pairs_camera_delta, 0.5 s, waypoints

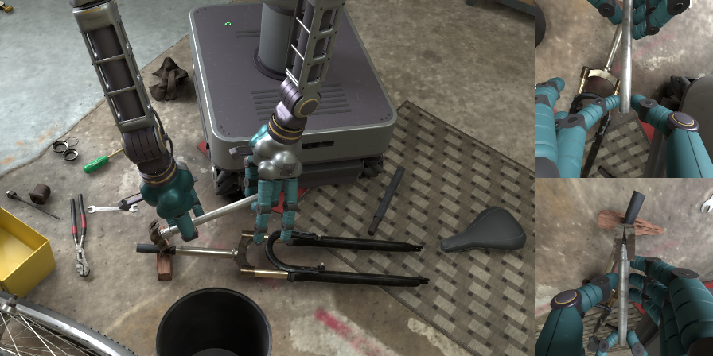R -208 118 1520, 15 56 82, -37 -73 57, 16, tips 0 -24 231, 37 21 234, 0 20 234, -37 19 234. L -33 53 1537, -30 68 66, -37 -73 58, 15, tips 0 26 231, 37 -124 232, 0 -17 234, -37 -132 229. Camera 1402, 7 -64 -76

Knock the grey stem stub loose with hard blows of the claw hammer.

R: position x=+0 y=-1 z=-2 rotation rx=-0.1 ry=+0.0 rz=+0.0 grip=-15 thumb thumb_x=+0 thumb_y=+18 thumb_z=-7 index index_x=+0 index_y=-9 index_z=-3 middle middle_x=+0 middle_y=-9 middle_z=-3 ring ring_x=+0 ring_y=-9 ring_z=-3 | L: position x=+0 y=+0 z=+0 rotation rx=+0.1 ry=+0.0 rz=+0.0 grip=+6 thumb thumb_x=+0 thumb_y=+4 thumb_z=+0 index index_x=+0 index_y=-1 index_z=+0 middle middle_x=+0 middle_y=-4 middle_z=+1 ring ring_x=+0 ring_y=+1 ring_z=+1
